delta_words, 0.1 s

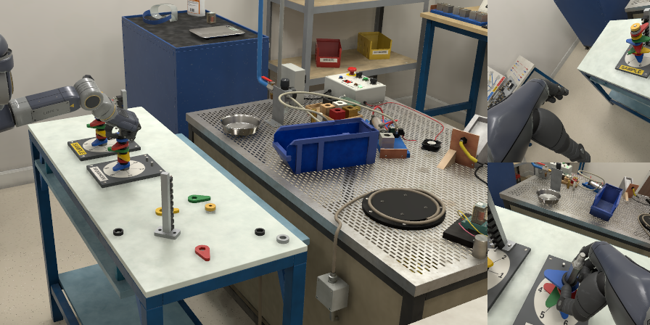R -349 775 1867, -18 91 36, 89 0 45, 11, tips 18 28 106, 17 65 108, 6 44 67, -10 42 60, -21 40 54. L -728 544 1794, 0 100 0, 5 0 -100, 96, tips 15 12 123, 21 -106 124, 4 -106 125, -13 -107 122, -28 -104 102. Base. Camera 886, 1 41 91, 100 -2 0

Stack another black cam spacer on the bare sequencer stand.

R down 1 tipaway 0 open 1t500498500i500502500m500500500r500500500l501500500 L right 0 tipaway 0 B500500500
